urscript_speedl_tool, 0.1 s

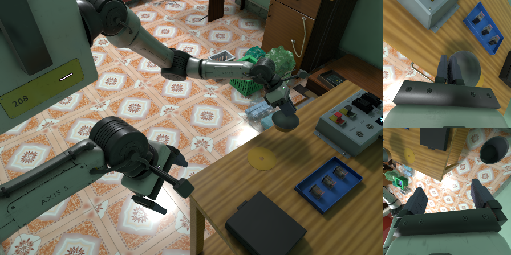R -50 536 326, 39 91 12, -40 29 -87, 94. L 346 752 757, 59 68 -43, -38 -23 -90, 7. Base. Camera 849, 0 74 67, 100 0 0

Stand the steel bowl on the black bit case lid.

speedl(in_tool([0.000, 0.000, 0.000, 0.00, 0.00, 0.00]), a=5) # right
rq_move(0) # right
speedl(in_tool([0.009, 0.094, 0.019, -0.18, -0.04, 0.12]), a=5) # left
rq_move(243) # left
set_base([0.000, 0.000, 0.00])
